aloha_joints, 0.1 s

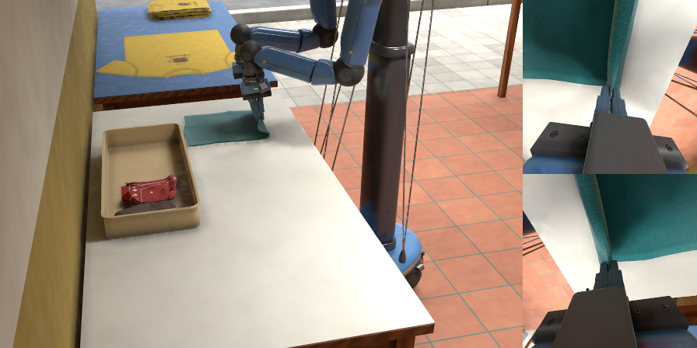R joints 0 -14 116 1 -108 -79, 326 -210 80, -10 2 -99, 98 -17 -10, 4. L joints -36 2 101 3 -108 -63, 354 1 80, -10 1 -99, -98 17 10, 6. Torso joints 765. Base. Camera 934 1900 909, -26 -85 -47, -95 30 -2
[-0.631, 0.036, 1.757, 0.052, -1.880, -1.102, 0.07, -0.005, -0.239, 2.031, 0.021, -1.891, -1.384, 0.05, 0.765, 0.000, 0.000, 0.000]

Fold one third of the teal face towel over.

[-0.565, 0.200, 1.467, 0.098, -1.889, -1.161, 0.08, 0.033, -0.075, 1.796, 0.038, -1.943, -1.418, 0.00, 0.765, 0.000, 0.000, 0.000]
